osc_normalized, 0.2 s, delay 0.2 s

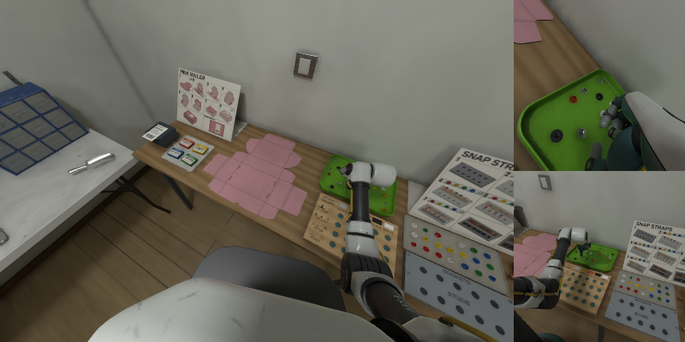R 567 -293 847, -1 0 -100, 100 2 -1, 12, tips 17 28 106, 18 66 107, 6 43 74, -10 40 66, -22 39 60. Base. Camera 69 12 1498, 58 12 -80, 20 -98 0

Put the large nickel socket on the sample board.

[-0.002, 0.002, -0.001, 0.000, 0.000, 0.000, 0.73, 0.000, 0.000, 0.000, 0.000, 0.000, 0.000, 0.000, 0.000, 0.000, 0.000, 0.000, 0.000, 0.000, 0.000, 0.000, 0.000, 0.000, 0.000]
